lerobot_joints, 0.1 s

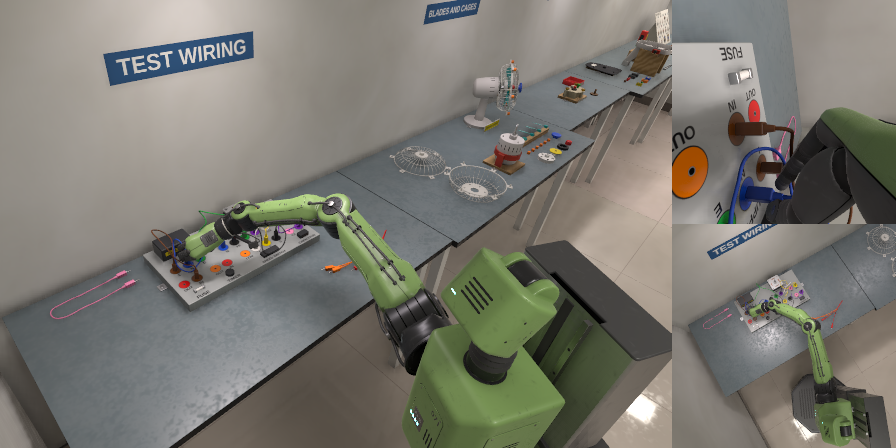R joints -31 96 57 30 41, 483 -718 67, 49 -54 -69, 78 62 7, 5, tips 15 32 124, 16 60 127, 6 43 73, -10 40 64. Torso joints 485. Base. Camera 464 313 957, -31 -73 -61, -94 32 9
{"j1.pos": -30.9, "j2.pos": 95.9, "j3.pos": 56.8, "j4.pos": 30.1, "j5.pos": 40.8, "grip.pos": 5, "thumb_x.pos": 14.6, "thumb_y.pos": 31.6, "thumb_z.pos": 124.5, "index_x.pos": 15.6, "index_y.pos": 60.3, "index_z.pos": 127.2, "middle_x.pos": 6.2, "middle_y.pos": 43.4, "middle_z.pos": 72.6, "ring_x.pos": -9.9, "ring_y.pos": 40.3, "ring_z.pos": 64.3, "t1.pos": 485.1, "forward.pos": 0.0, "left.pos": 0.0, "turn_left.pos": 0.0}

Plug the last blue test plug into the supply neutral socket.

{"j1.pos": -30.9, "j2.pos": 95.8, "j3.pos": 56.7, "j4.pos": 30.4, "j5.pos": 40.7, "grip.pos": 19, "thumb_x.pos": 15.2, "thumb_y.pos": 24.4, "thumb_z.pos": 123.9, "index_x.pos": 14.7, "index_y.pos": 69.0, "index_z.pos": 124.3, "middle_x.pos": 5.8, "middle_y.pos": 43.7, "middle_z.pos": 74.1, "ring_x.pos": -10.0, "ring_y.pos": 40.1, "ring_z.pos": 65.6, "t1.pos": 485.9, "forward.pos": 0.0, "left.pos": 0.0, "turn_left.pos": 0.0}
